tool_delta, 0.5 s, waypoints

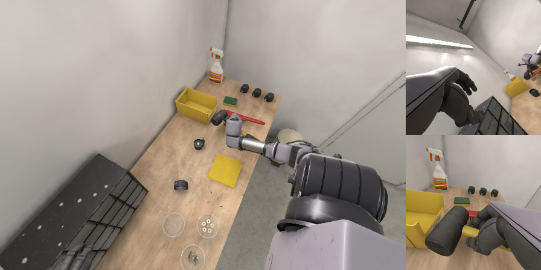R 138 806 615, -34 88 32, 67 -1 74, 10, tips 15 35 123, 22 63 125, 5 56 124, -12 43 56, -28 40 51. L -300 542 -25, -3 64 77, -14 76 -64, 44, tips 15 -18 124, 23 -76 125, 5 -76 125, -11 -40 66, -27 -38 59. Base. Head -63 57. Camera 1801, 0 84 55, 100 0 0

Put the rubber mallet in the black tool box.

R563399440528490486490t505528488i498480492m500488494r500500500l500500500 L500500500500500500501t500500500i500500500m500500500r500499499l500500500
